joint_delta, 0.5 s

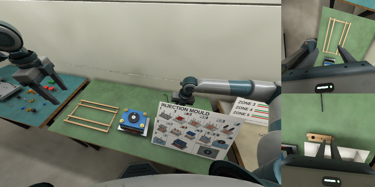R joints 76 60 -95 123 -105 79 85, 477 -306 945, 0 0 -100, -34 -94 0, 21. L joints 134 62 -125 122 -71 84 -35, 476 357 1198, 0 0 -100, 100 4 0, 84. Torso joints 822. Base. Camera 134 -8 1545, 67 -7 -74, -10 -100 0

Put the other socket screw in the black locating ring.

R497497484495486483503500 L499500499501498498500500 T502 B500500500
